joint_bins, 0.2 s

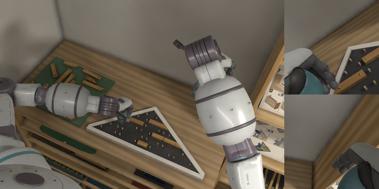R joints 109 16 -60 88 60 -107 60, 716 61 570, 0 0 -100, 100 0 0, 119, tips 21 -14 152, 30 130 154, 6 130 155. L joints 50 72 -54 123 34 -78 77, 586 397 89, 0 2 -100, -90 -44 -1, 25, tips 21 -35 153, 33 -81 155, 9 -81 155. Torso joints 554. Base. Camera 54 -342 1391, 41 48 -78, 78 -62 3

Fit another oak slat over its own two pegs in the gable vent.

128 128 128 128 128 128 128 255 128 128 128 128 128 128 128 128 128 124 148 129 118 138 154 120 55 128 128 128 128 128 128 128 128 128 128 128 128 128
